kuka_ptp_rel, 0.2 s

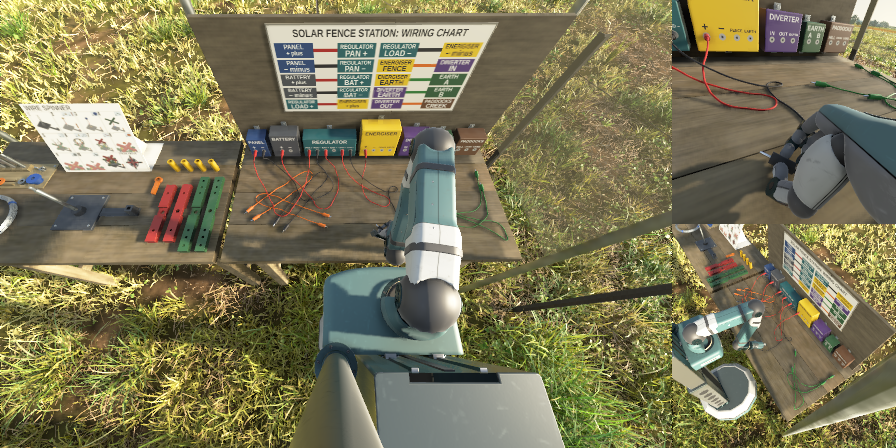R joints 9 75 136 -79 47, 412 -20 8, 38 39 -84, 71 -71 -1, 1, tips 18 34 106, 19 57 108, 7 44 67. Torso joints 786. Base. Head 0 64. Camera 2 173 896, 44 0 -90, 0 -100 0

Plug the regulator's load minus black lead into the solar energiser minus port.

PTP_REL {A1 -0.17, A2 -6.71, A3 0.89, A4 4.39, A5 1.15}
GRIP(0.0)
SET_index({index_x 0.2, index_y -1.3, index_z -0.7})
SET_middle({middle_x 0.0, middle_y 0.0, middle_z -1.8})
